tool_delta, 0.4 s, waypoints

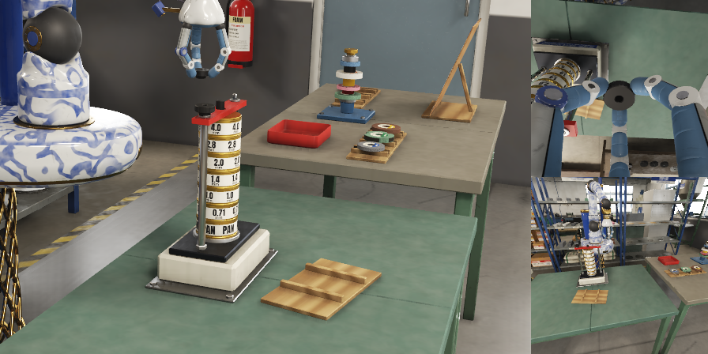R -118 292 1770, 0 100 1, 68 0 73, 29, tips 0 -22 146, 19 11 146, -20 12 147. Base. Camera 1384, 1 28 96, 100 -4 0

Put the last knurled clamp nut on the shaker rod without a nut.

R442474480501500437485t500509496i489493494m513492494 B500500500
